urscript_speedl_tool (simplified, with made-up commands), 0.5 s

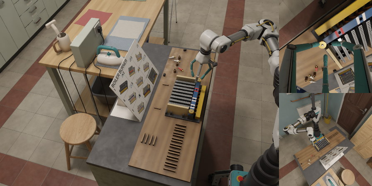R 269 1102 1088, -12 99 1, -98 -11 -15, 47, tips 0 -29 199, 27 15 199, -27 16 199. Base. Camera 1202, -6 74 67, 100 7 0

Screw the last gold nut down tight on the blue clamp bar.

speedl(in_tool([0.003, -0.020, 0.016, 0.17, 0.06, -0.37]), a=5)
rq_move(209)
set_thumb([0.000, 0.003, 0.000])
set_index([-0.005, -0.003, 0.000])
set_middle([0.005, -0.003, 0.000])
set_base([0.000, 0.000, 0.000])
